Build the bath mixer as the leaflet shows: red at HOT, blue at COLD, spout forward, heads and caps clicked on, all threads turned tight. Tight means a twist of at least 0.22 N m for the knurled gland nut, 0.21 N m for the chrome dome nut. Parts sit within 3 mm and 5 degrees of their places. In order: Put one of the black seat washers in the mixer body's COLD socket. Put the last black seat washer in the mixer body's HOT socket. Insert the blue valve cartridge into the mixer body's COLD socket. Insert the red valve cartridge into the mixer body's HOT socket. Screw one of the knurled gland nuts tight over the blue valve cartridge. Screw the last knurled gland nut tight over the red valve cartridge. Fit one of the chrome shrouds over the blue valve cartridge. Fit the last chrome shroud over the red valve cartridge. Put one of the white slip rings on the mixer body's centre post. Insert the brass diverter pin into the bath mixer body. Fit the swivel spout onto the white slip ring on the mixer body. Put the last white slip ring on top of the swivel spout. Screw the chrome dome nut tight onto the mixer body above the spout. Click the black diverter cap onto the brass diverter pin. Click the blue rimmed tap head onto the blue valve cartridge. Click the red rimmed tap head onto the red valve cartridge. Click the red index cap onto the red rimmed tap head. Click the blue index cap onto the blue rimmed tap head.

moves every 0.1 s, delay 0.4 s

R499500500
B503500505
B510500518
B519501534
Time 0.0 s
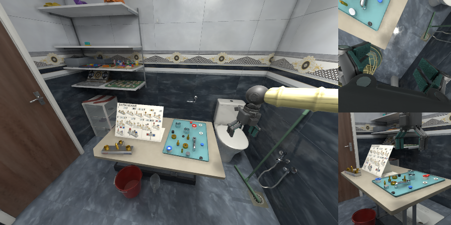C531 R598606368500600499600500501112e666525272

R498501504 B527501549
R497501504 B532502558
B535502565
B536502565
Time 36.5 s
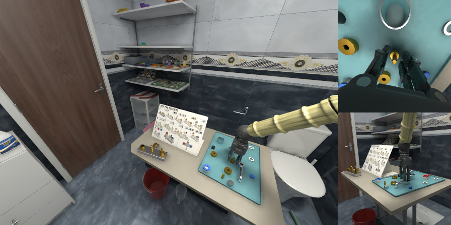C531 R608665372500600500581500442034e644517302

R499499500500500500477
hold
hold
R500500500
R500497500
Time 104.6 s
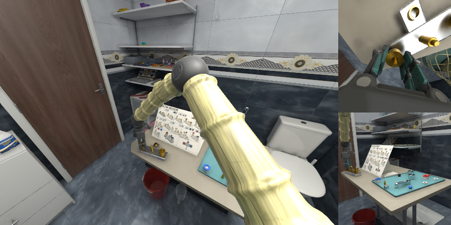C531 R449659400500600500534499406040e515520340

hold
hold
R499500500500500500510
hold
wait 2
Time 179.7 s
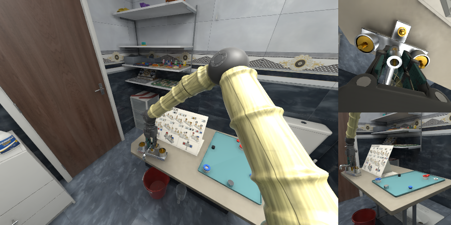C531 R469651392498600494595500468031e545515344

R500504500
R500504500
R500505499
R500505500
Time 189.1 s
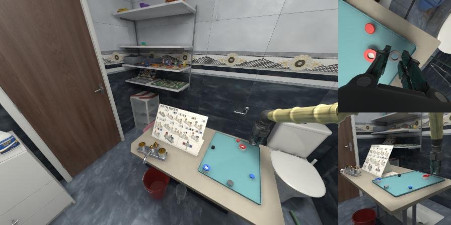C531 R659655403500600501594500465030e654533301

R437497479e482477503
R437499479e479478506
R436499479e477479508
R435499480e475480511
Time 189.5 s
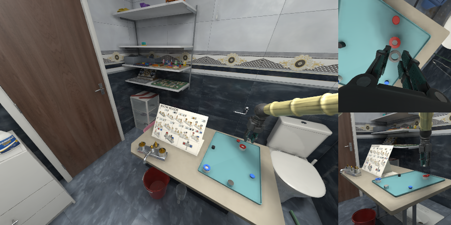C531 R638643396501600501594500465030e650519296

R435499482e472481514
R435499485e468482517
R434500488e464485520
R433499492e461487522
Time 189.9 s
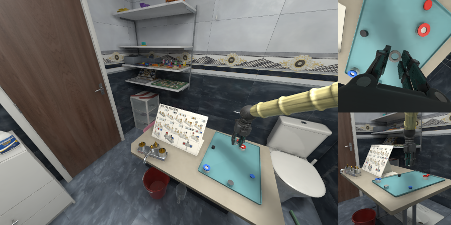C531 R607641386501600501594500465030e637506299

R432499496e459489524
R433499500e457492525
R433500503e456495526
R432500506e455498525
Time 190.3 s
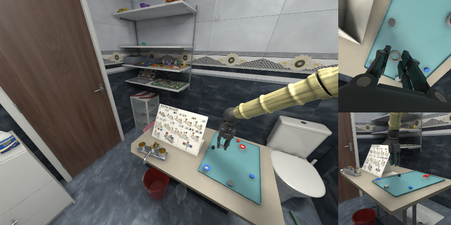C531 R583641381501600501594499465030e626500305

R433499508e454500524
R433499509e454502523
R434499509500500501500
R434500508
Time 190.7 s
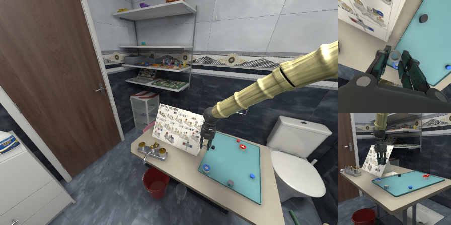C531 R555640380501600500594499465030e606496316

R434499509e455507518
R433499509500500501500e457510517
R434500509e456511515
R434501509e454512514
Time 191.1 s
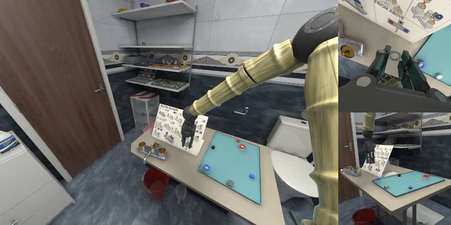C531 R526640384501600500594499465030e585496325

R435503509e453514513
R440509508e455517513
R449517507e460521513
R466521505e471519511
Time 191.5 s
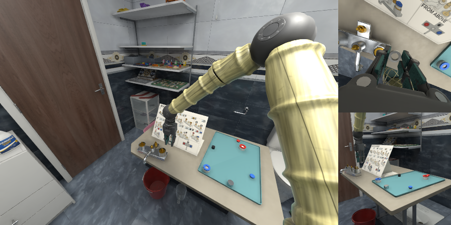C531 R498639388501600500594499465030e565499332

R485519503
R497514501
R501508500
R501504500
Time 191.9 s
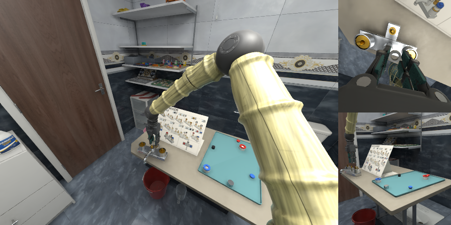C531 R472643391501600500594499465030e545507338

hold
hold
R500500499
hold
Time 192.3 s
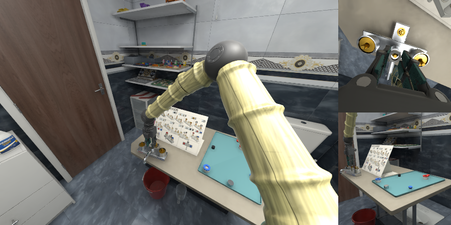C531 R468650392500600500594500465030e540511340

hold
hold
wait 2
R501501500
R502501500
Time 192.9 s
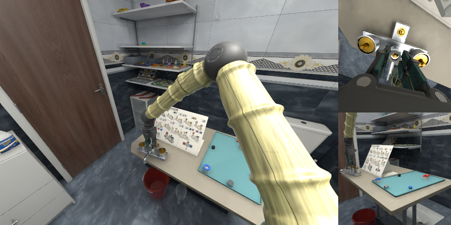C531 R468650392500600500594500465030e540511340

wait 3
R499500499
R499501498
R499502498
R499503499
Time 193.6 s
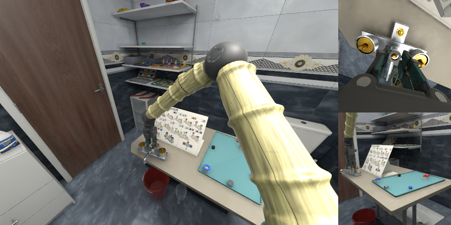C531 R469650392500600500594500465030e540511341

R499504499
R500505500
R500505500
R500506500
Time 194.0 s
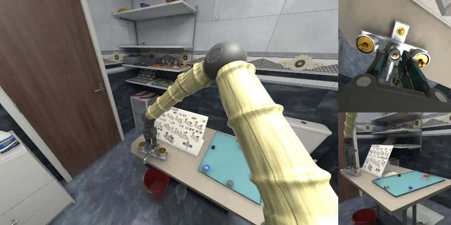C531 R469651391500600500594500465030e540511341

R500507500
R500501501500500500500
R500500501
hold
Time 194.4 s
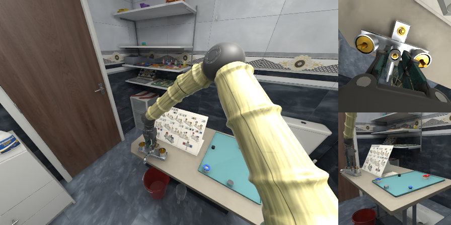C531 R468652391500600501594500465030e539512341

hold
hold
hold
hold
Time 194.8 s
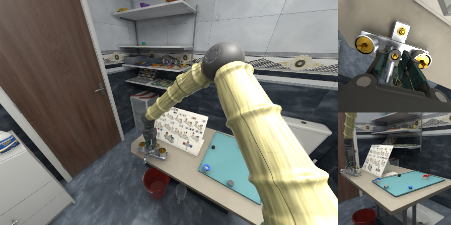C531 R468652391500600500594500465030e539511340

R501499499499500500500
hold
R500500500
R500501500
R500502500
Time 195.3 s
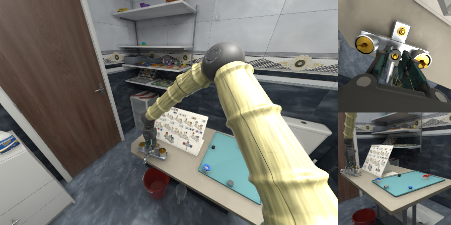C531 R468652391500600500594500465030e539511341

R500503500
R500504499500500500500
R500504499
hold
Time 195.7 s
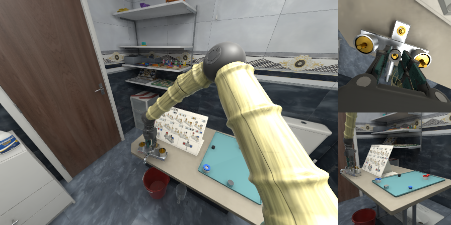C531 R469652391500600500594500465030e540512341

hold
R500500500500500500500
hold
hold
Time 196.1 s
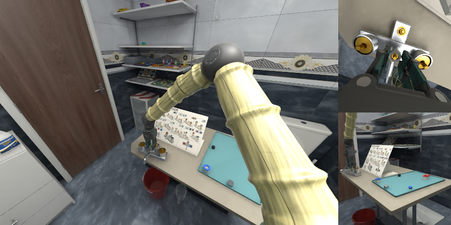C531 R469653391500600500594500465030e539512341

hold
R500500500500500500518
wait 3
R500497499
R503486498
R510474495
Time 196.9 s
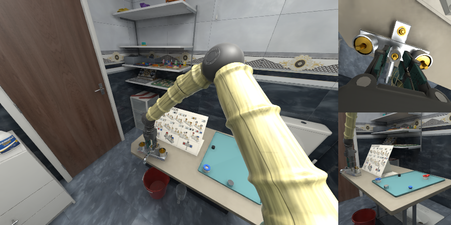C531 R469653391500600500594500465044e539512341

R529472486500497500500e530475486
R547478478500493500500e545474484
R558487474500483500500e555480486
R560495473499472499500e561489489
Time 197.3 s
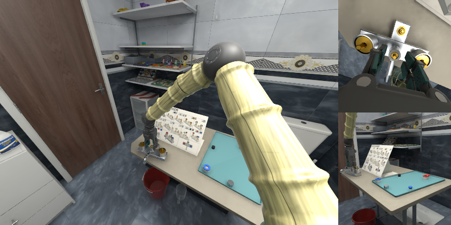C531 R469651391500600500594500465048e540510340

R558500473499465499500e564497490
R557503473499462499500e565502490
R556503474500460499500e565505488
R553503476500460499500e563508486
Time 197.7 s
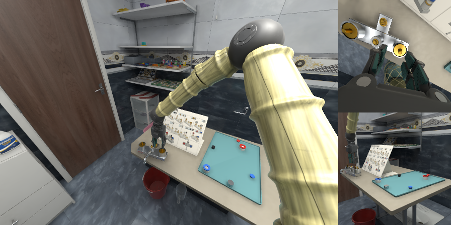C531 R487642383500600501597501477048e557500334

R551503476499460499500e562511484
R550503477499460499500e561512481
R550503477500460499500e560513478
R551503476500460499500e560515473
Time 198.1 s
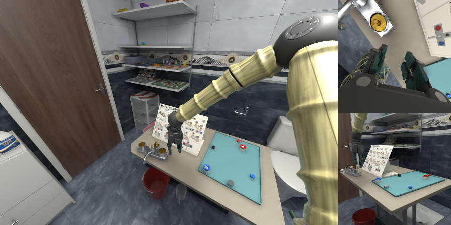C531 R511642371500600501595500532048e585499329

R553503476500460499500e560516468
R555503475500461499500e560518462
R557503474500462499500e560520456
R559504472500465499500e560523449
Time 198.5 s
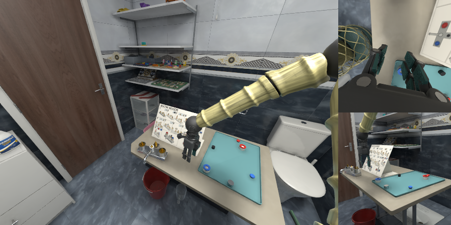C531 R533643361500600500560500580048e612504320

R560507472500473499500e556525445
R559510473499482498500e550527445
R552515476499491498500e541527451
R542518481e531525461
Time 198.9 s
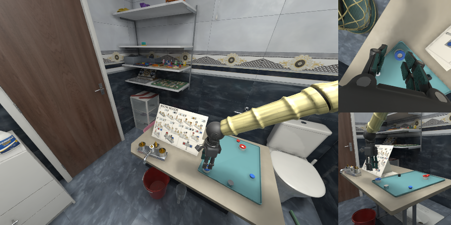C531 R560645349499600501498499600048e646515297

R526518488
R512515495
R504510499
R501505500500500499500
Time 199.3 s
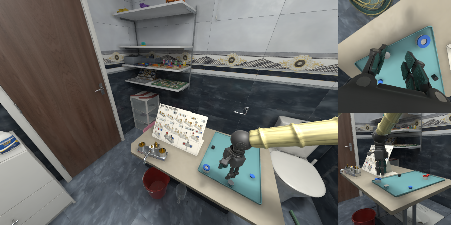C531 R583650338499600500475500597048e665528276

R500502500
hold
hold
hold
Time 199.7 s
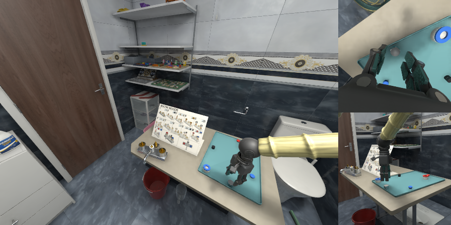C531 R588655336500600500475500597048e667530274

hold
hold
R500510501
R500519502e499508512
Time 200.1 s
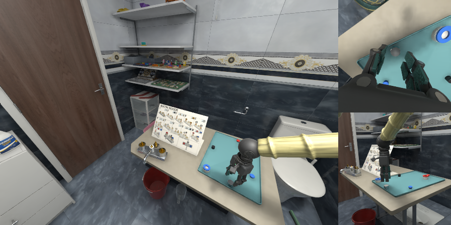C531 R588656336500600500475500597048e666530275

R500522502e499510514
R500521501e498508513
R499515500e498506510
R499509500e500504505
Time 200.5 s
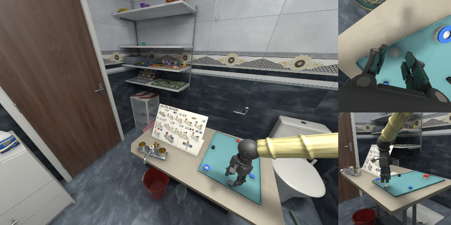C531 R588659336500600500475500597048e666530277

hold
R500501499
hold
hold
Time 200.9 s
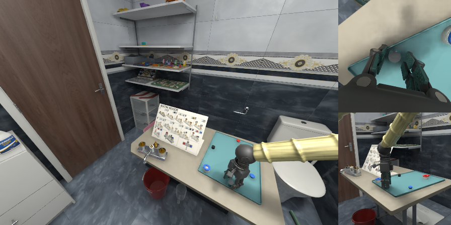C531 R588666337500600500475500597048e665534282

R499500500500500500472
hold
hold
hold
R500497500
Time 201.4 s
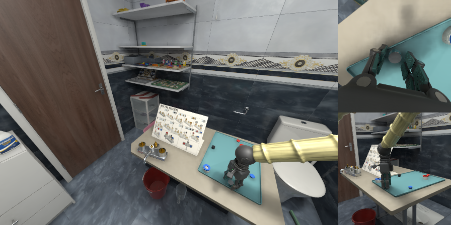C531 R588667336500600500475500597048e665534283

R500485500
R499470500
R494454501e502483477
R487446504500499500500e497479482
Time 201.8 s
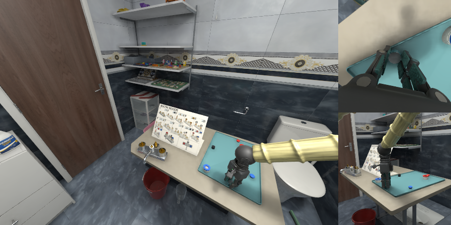C531 R588667336500600500475500597029e665534283

R471454513500492500500e482472509
R454467522499483500500e467469537
R444481526499475500500e459474552
R441489526500470500500e457482554
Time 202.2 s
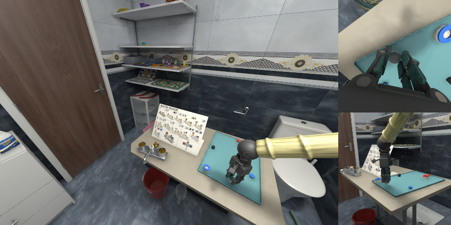C531 R587652337500600501475499597029e666527274

R442493526501466501500e457490553
R441496527500463501500e458496551
R441497527500462501500e459501548
R442498526500461501500e460504544
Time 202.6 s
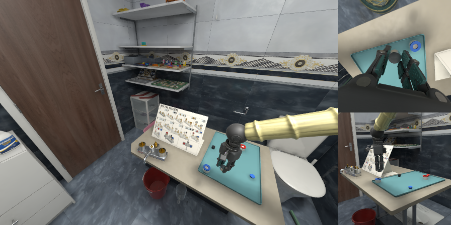C531 R571640344501600499454501589029e654517287

R443497525501461501500e460506541
R443497525501462501500e462508538
R442497526500461501500e460512538
R442498527500461501500e459514536
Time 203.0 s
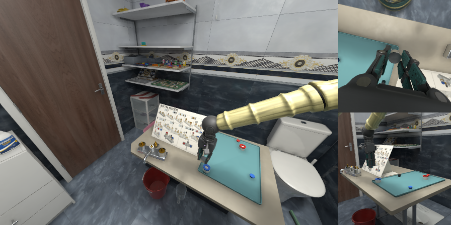C531 R543638357501600499412501547029e630514314

R441498527500463501500e458515534
R441497526501465501500e457516531
R440497527501468501500e455517529
R441498527500472501500e454518527
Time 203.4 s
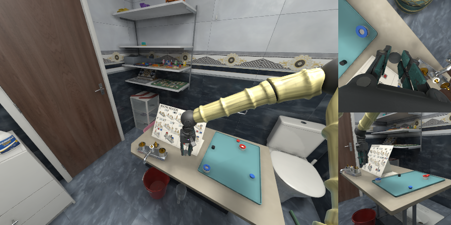C531 R522636367501600500400501498029e616517327

R441501527500481501500e450518525
R443506525501490501500e450517521
R452513521501495501500e455518518
R464519516e464517514
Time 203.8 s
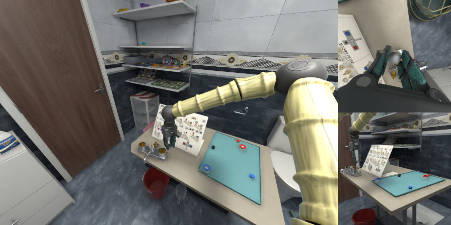C531 R497635379501600500414500448029e597523341

R480519510e479514509
R493516504e492510505
R499511500e498506503
R500506500e499503501
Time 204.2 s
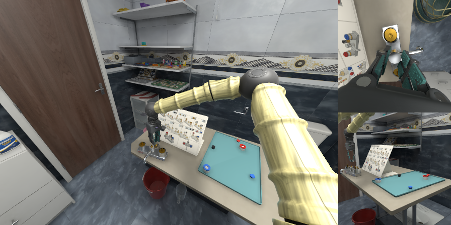C531 R474637389501600499426500433029e576531350

Re500501500
hold
hold
hold
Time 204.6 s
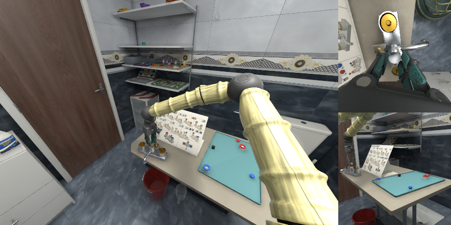C531 R468644392500600500426499432029e570535353

hold
hold
hold
R500500500
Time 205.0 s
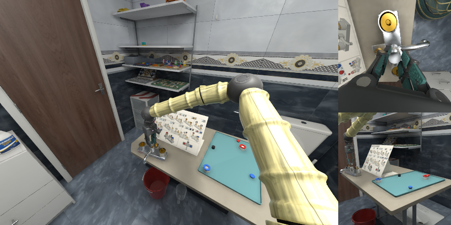C531 R469645392500600500426500432029e570536353

R499501501
R499502502
R500503501
R500504500
R500504500
R500504500
R500504500
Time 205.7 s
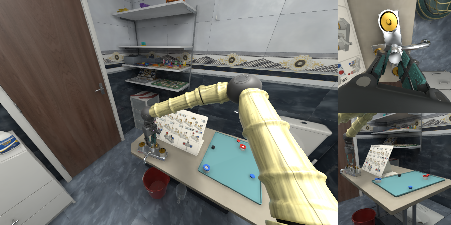C531 R468645392500600500426500432029e569536353

R499505500
R499505499
R500503499
hold
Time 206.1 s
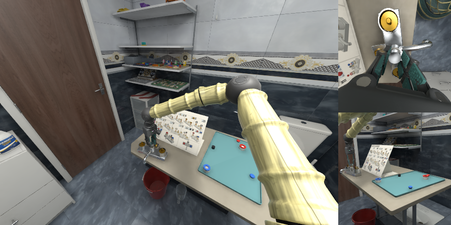C531 R469647392500600499426499432029e569537353

hold
R500501500500508500500
R500501500500517500500e497496499
R500501500500527500500
R500501500500536500500e492490497
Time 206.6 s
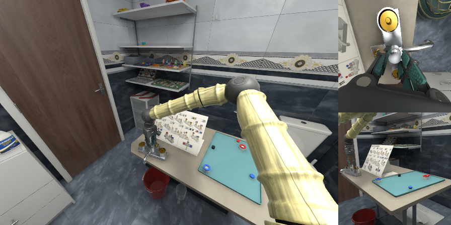C531 R468649392500600500426500432029e569537354

R499501500500545500500
R499501500500550500500e487484495
R499501500500551500500
R499501500500552500500
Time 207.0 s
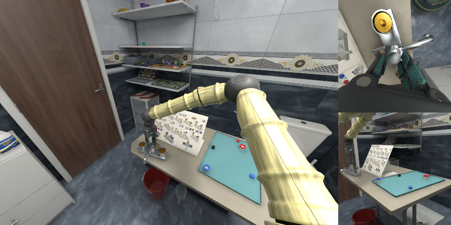C531 R468649392500600500412500452029e567535353

R499501500500552500500e482482492
R499501500500552500500
R499501501500552501500
R499501501500552500500
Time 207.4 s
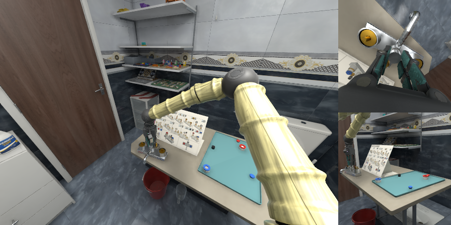C531 R469649393500600500402500521029e562529351

R499501501500553500500e475481489
R499501501500552500500
R499501501500552500500
R499501501500552500500
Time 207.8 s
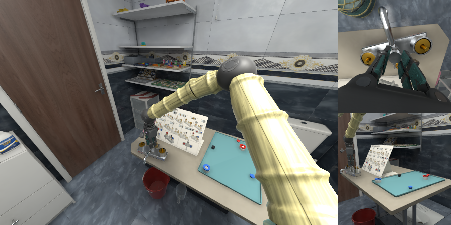C531 R469649392500600500446500584029e554520347

R499501501500552500500e469485486
R499501502499552500500
R499501502499551500500
R499501502500552500500
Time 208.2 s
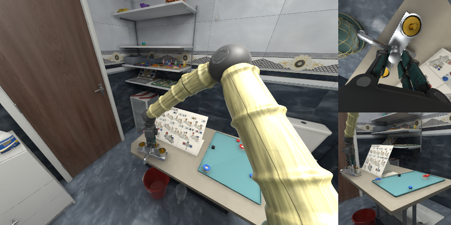C531 R469649392499600500531500595029e539510340

R499501502500552500500
R499501502500552500500
R499501502500549500500e469495484
R500501502500547500500e480498489
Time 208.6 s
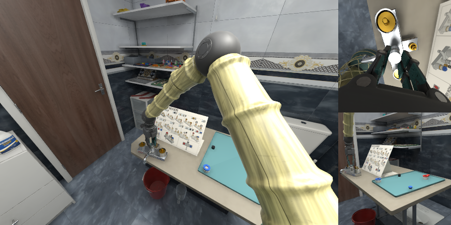C531 R469649392500600500584501554029e530505335

R500501502500546500500e493500497
R500501502500545500500e499500500
R500501502500543500500e499500500
R500501502500540500500e501501501
